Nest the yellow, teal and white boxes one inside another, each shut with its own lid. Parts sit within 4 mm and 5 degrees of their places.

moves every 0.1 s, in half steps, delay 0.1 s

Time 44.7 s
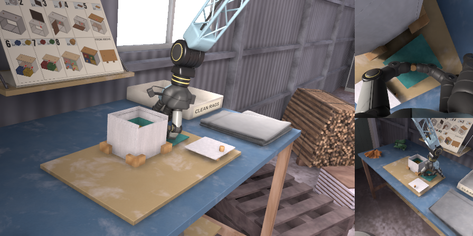C519 R502604507486599495469500595009t500481656i530618662m500514659r470618663e567449456

R500426500t500510495i500492506m500483491r500492506
R500402500t500509496i500492505m500484492
R498388500500498500500t500510495i500492505m500482490r500499501
R497386495500492500500t500512494i500492505m500480488
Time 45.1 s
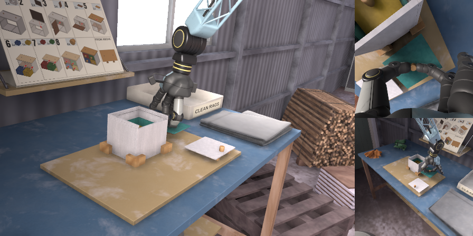C519 R501589507485599496469499595009t500482657i530608669m500514659r470608670e571437451

R489394483500478498500i500492505
R479406473500462498500i500493504
R471432465500448498500i500496502
R468458462500440500500
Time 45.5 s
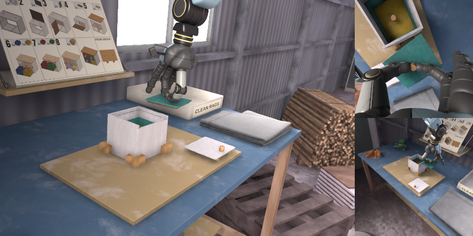C519 R499568503486599494452499587009t500482657i530600675m500514659r470608670e575427446

R468482458500438500500i500498501
R468494458500438500500
R468504458500440500500
R468510460500440502500
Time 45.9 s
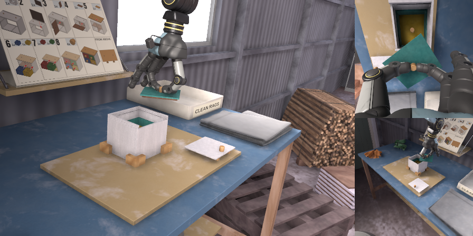C519 R492565495490599489419499558009t500482657i530598675m500514659r470608670e574428447

R468512460500440502500
R470514459500440502500
R468516458500440502500
R468518458500440502500
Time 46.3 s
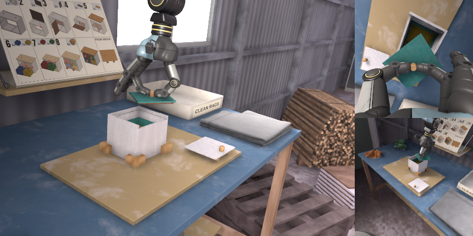C519 R486567486495599485402498519009t500482657i530597676m500514659r470608670e571433449

R471518463502444502500
R475522466502450502500
R481526473500464500500
R489526485500480500500
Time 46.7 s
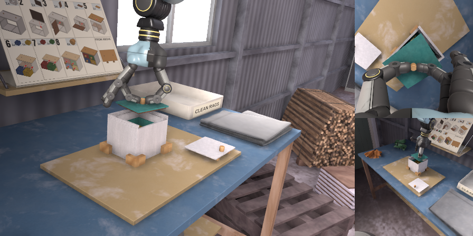C519 R481572479499599485402496481009t500482657i530597676m500514659r470608670e567439449

R495516495500492500500
hold
hold
hold
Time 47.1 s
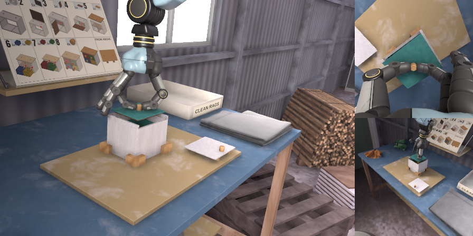C519 R479575478501599485403497475009t500482657i530597676m500514659r470608670e566441449

hold
hold
R500500500500498500500
hold
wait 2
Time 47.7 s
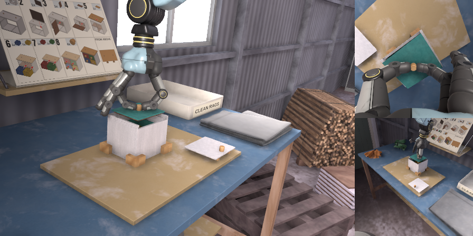C519 R479575478501599485403497474009t500482657i530597676m500514659r470608670e566441449

R500504502500502500500
R499510504498504498500
R500514502
R500518500
R500522500
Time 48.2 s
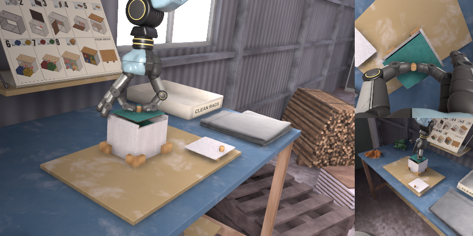C519 R479577478502599484403498476009t500482657i530597676m500514659r470608670e565443450

R500528500
R500532500
R500530500
R502524500
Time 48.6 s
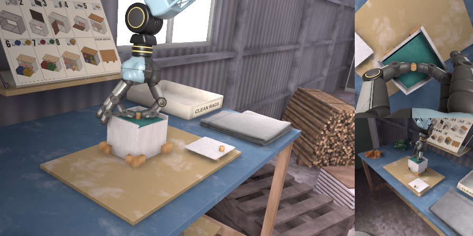C519 R479583478502599484403498476009t500482657i530597676m500514659r470608670e564447451

R500518500
hold
R500506500
hold
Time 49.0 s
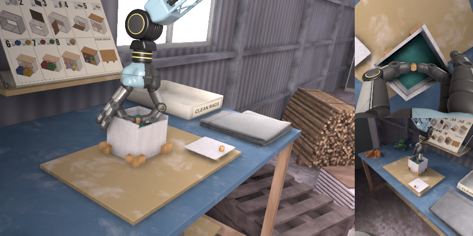C519 R479585478501599484403497476009t500482656i530597676m500514659r470608670e563448451

hold
R501504496
R501502494
R502500498
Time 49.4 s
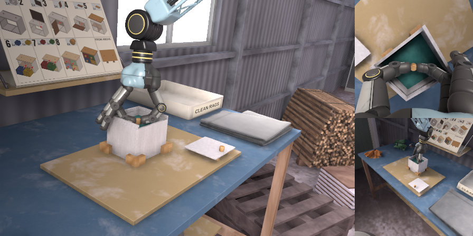C519 R479586477501599484403497476009t500482656i530597676m500514659r470608670e563448451

R505496505
R502498509
R496498507
R492500500
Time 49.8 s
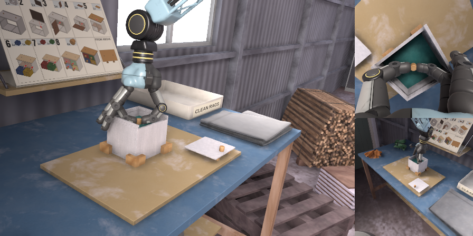C519 R480585479501599484403497476009t500482657i530597676m500514659r470608670e564448451

R493500494
R497500495
R502500498
R504502501
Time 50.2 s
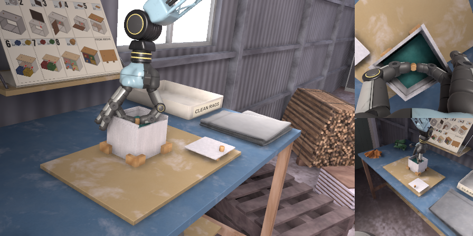C519 R479586478501599484403497476009t500482657i530597676m500514659r470608670e563448451

R504504501
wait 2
Rt500508496m500484491
Rt500503499m500494498
Rt500499500m500499500
Rm500501500
Rt500499500
Rt500499500
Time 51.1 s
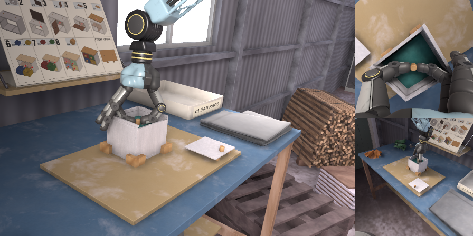C519 R479586478501599484403497476013t500480656i530597676m500516659r470608670e563448451

Rt500497500m500502500
Rt500496500m500503500
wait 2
R500498500t500497501
R500480500m500502501
R502456500m500501501
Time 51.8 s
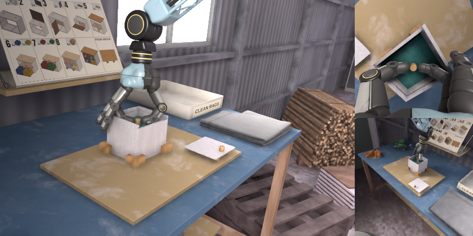C519 R479585478502599484403498476019t500476656i530597676m500519659r470608670e563448451

R508426500500498502500t500501500i500509495m500501500r500505496
R520414500502494500500t500502501i500516491m500501500r500508494
R555432502504484501500i500516490r500513490
R590464502506474499500i500513491r500512491
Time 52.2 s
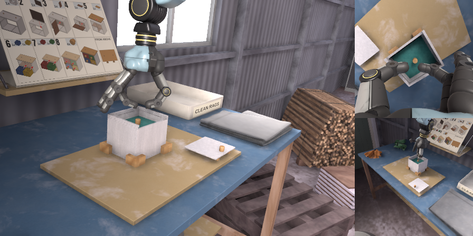C519 R484570478501599486404497471019t500477657i530612667m500520660r470615665e570435449

R613494507506468499500i500507495r500509493
R618510506508466502500i500508494
R618524506508464502500r500502498
R616528505508464502500i500506495
